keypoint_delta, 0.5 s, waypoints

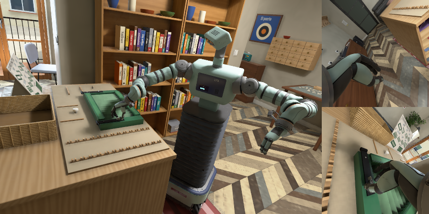R -171 532 983, 0 100 1, -96 0 26, 32, tips 19 21 105, 18 76 105, 3 55 105. L 508 438 668, 0 100 0, 77 0 64, 12, tips 12 -27 104, 20 -51 105, 6 -52 105. Base. Camera 600, 5 40 91, 99 -13 0

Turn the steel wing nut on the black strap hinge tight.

R500481502495500507501499493t500501500i500500500m500500500 L500500500497500498504500503t500500500i500500500m500500500 B500500500
